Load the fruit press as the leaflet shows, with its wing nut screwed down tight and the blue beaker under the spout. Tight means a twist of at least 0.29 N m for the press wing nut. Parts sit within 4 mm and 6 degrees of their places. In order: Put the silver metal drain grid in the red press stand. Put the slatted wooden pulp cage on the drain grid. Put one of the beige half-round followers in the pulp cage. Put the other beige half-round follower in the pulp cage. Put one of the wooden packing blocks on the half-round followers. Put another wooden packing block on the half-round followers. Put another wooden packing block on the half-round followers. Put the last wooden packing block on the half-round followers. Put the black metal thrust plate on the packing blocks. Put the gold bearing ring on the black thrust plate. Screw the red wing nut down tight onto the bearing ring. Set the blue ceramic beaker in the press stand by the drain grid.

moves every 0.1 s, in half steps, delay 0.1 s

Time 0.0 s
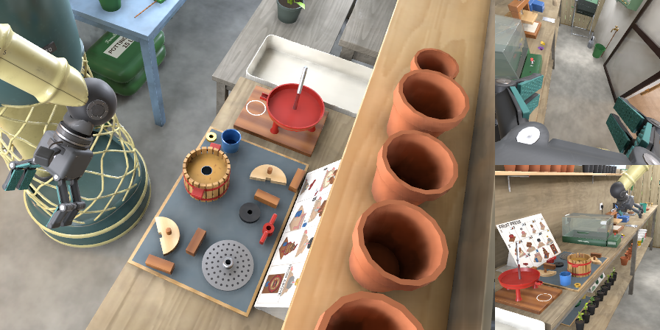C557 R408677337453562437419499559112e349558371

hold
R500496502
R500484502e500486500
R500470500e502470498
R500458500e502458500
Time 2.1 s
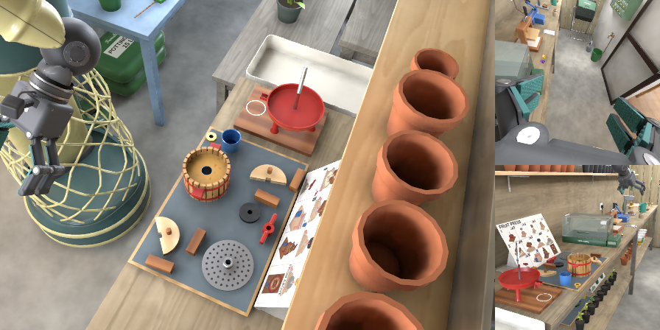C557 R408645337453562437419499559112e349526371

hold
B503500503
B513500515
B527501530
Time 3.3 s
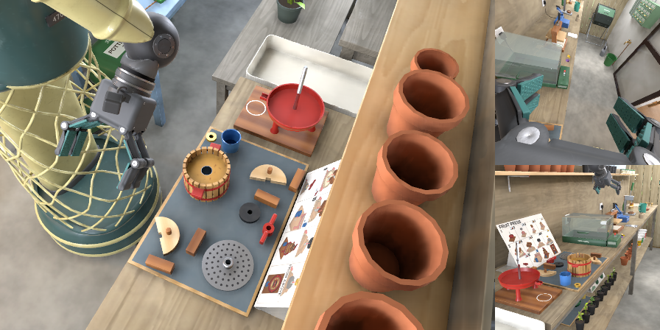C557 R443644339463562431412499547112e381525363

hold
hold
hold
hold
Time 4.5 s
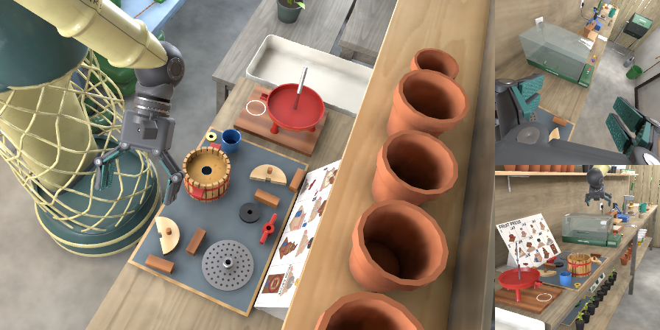C557 R459664337489563424401498514104e392533360

R568592499504448498460e545552468
R570594499504448498471e543556466
R570596499504446498500e539562461
R570596499504446498500e536566455
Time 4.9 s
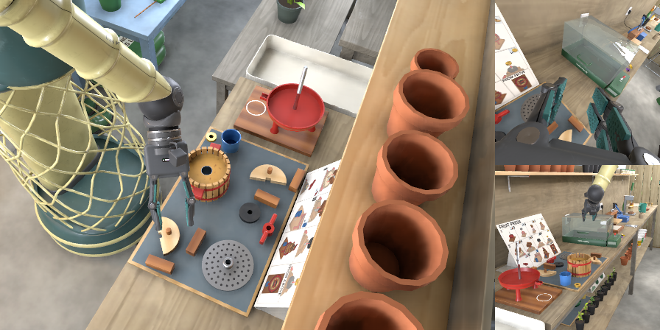C557 R474684337518565426403498476048e403544354

R568594499504448500500e534572453
R568592499504450500500e530576451
R568590499504452500500e526578453
R562586498504458500500e522578457
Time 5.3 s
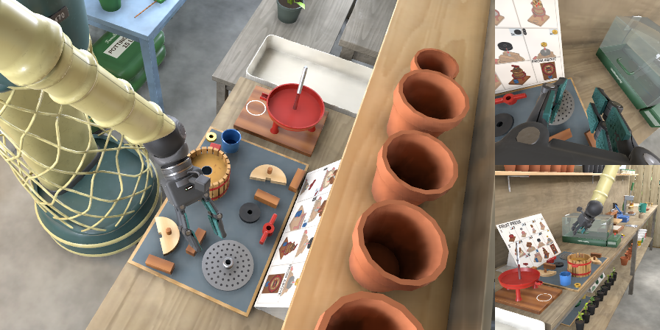C557 R490705337542567439419499442047e412560345

R554576498502464498500e517572461
R542556500502474498500e513556470
R528536499502484500500e507538478
R514516501e500520488
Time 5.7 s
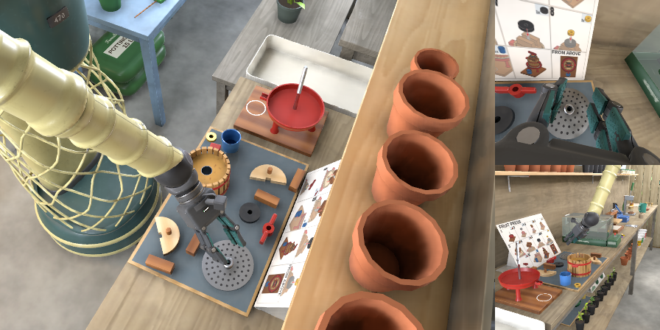C557 R501720336554568451434499425047e418575338

R504504502500496498500e498508494
hold
hold
hold
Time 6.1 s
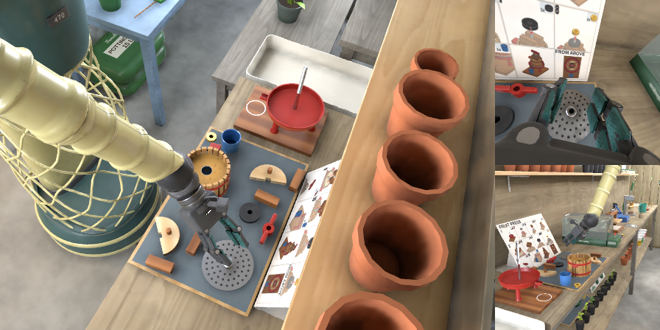C557 R502721336556568453436500423047e418577337

R500500500
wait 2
R500516498
R502532496
R504544496
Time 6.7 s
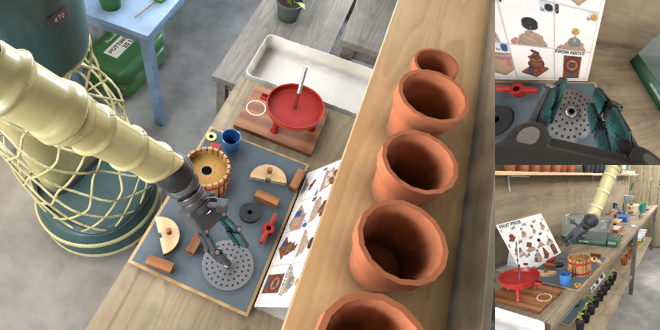C557 R502722336556568453436500423047e418578336

R502550496
R500548496
R502544498
R500536500
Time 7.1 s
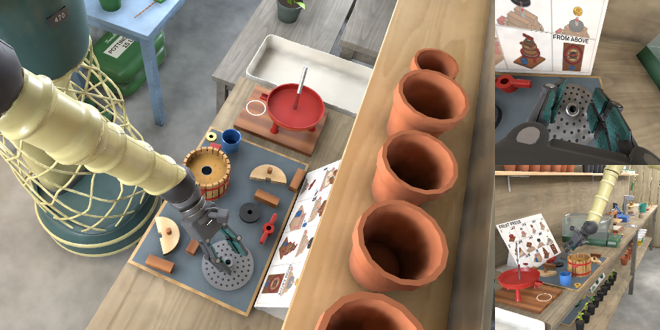C557 R502733335556568453436500423047e422587335

R500526500e504526492
R500512500e498514492
hold
hold
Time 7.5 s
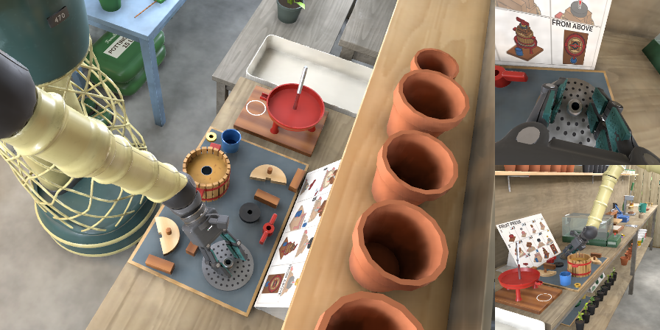C557 R503739335556568453436500423047e423593333

hold
hold
R500500500500500500460
R500500500500500500460
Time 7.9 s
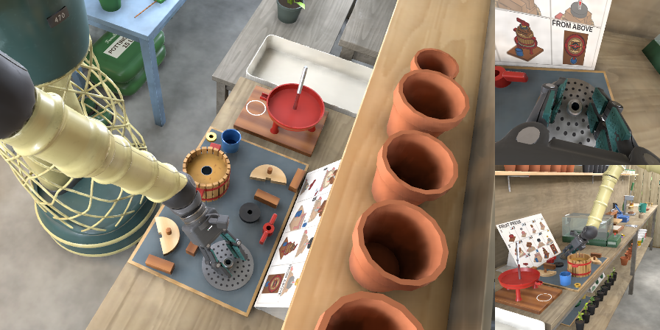C557 R503739335556568453436500423047e423593333

R500500502500500500460
R500500502500500500471
hold
hold
